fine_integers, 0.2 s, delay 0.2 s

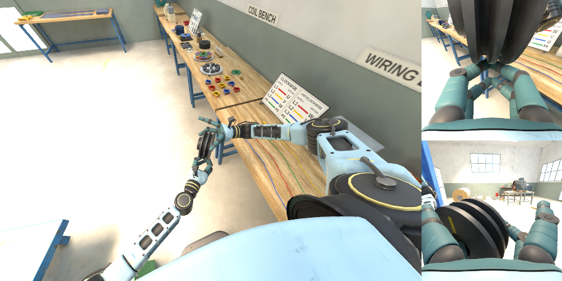R 503 -147 1135, 14 97 17, 99 -15 0, 112, tips 19 -94 114, 19 80 125, -19 16 129, -19 -27 130. L 448 -140 1017, 73 -67 -14, -68 -73 1, 0, tips 18 3 129, 19 -7 130, -19 -5 130, -19 5 130. Base. Head -22 52. Camera 130 -32 1596, 57 -23 -79, -38 -93 0
50312,-14692,113514,-11780,-10178,-14027,11170,1894,-9377,11365,1857,8020,12456,-1857,1596,12938,-1857,-2666,12967,44760,-13952,101725,19252,-7433,16661,0,1762,252,12947,1857,-703,13025,-1857,-492,13019,-1857,472,12994,0,0,0,-3865,9069

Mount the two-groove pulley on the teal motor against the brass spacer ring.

50215,-14427,113934,-11883,-10032,-13966,11170,1851,-9249,11492,1857,8014,12462,-1857,1406,12848,-1857,-3074,13089,44608,-13922,101928,19228,-7465,16687,15,1879,-1660,11764,1857,2338,10985,-1857,2579,10897,-1857,-2510,10963,3381,-95,-3,-3871,9066
